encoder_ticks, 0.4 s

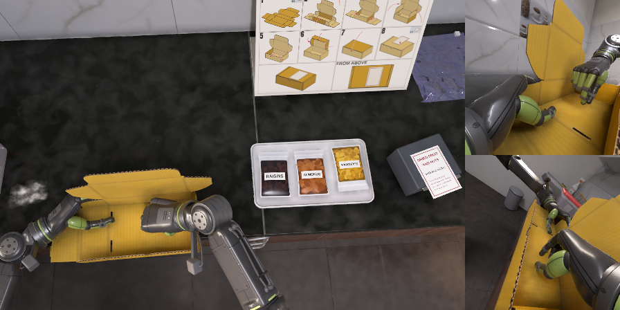R joints 57 15 -52 65 87 -71 -57, 540 4 870, 0 15 -99, 2 99 15, 5, tips 15 32 124, 15 62 125, 6 43 71, -10 40 65, -21 39 59. L joints 23 24 -16 70 114 -45 -44, 578 132 866, 17 -86 -48, -83 13 -54, 35, tips 28 -26 123, 21 -78 125, 4 -73 125, -12 -69 122, -27 -74 109. Torso joints 420. Base. Camera 404 -177 1842, 33 2 -94, 9 -100 1
2698,2220,1453,2782,3036,1240,1396,5,15,32,124,15,62,125,6,43,71,-10,40,65,-21,39,59,2312,2317,1868,2849,3344,1541,1545,35,28,-26,123,21,-78,125,4,-73,125,-12,-69,122,-27,-74,109,420,0,0,2048

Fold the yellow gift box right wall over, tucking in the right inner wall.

2687,2214,1451,2763,3032,1249,1375,6,15,31,125,15,62,125,6,44,74,-10,40,66,-22,39,59,2329,2392,1766,2964,3228,1666,1851,69,15,-3,124,21,-91,125,4,-91,125,-13,-90,122,-28,-92,109,420,0,0,2048
